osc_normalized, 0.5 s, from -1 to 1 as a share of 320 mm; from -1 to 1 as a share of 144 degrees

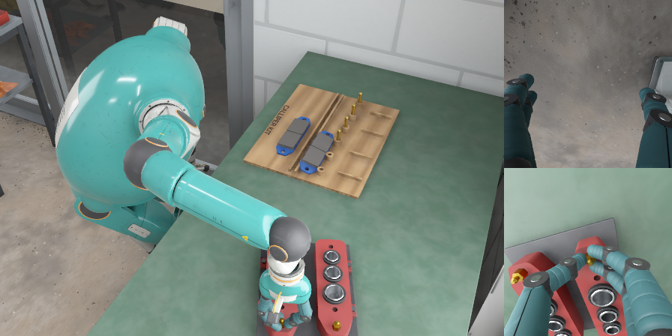R 299 -717 919, 0 -1 -100, -93 37 0, 1, tips 0 -10 146, 12 7 146, -12 9 147. L 85 353 217, 0 0 -100, 0 -100 0, 126, tips 0 75 145, 12 -74 147, -12 -74 147. Base. Camera 191 -1252 1812, 7 73 -68, 100 -10 0

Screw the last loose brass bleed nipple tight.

[-0.002, 0.003, 0.004, 0.000, 0.000, 0.143, 0.83, 0.000, -0.052, 0.019, 0.000, 0.037, 0.010, 0.000, 0.051, 0.015, 0.000, 0.000, 0.000, 0.000, 0.000, 0.000, -1.00, 0.000, 0.000, 0.000, 0.000, 0.000, 0.000, 0.000, 0.000, 0.000, 0.000, 0.000, 0.000]
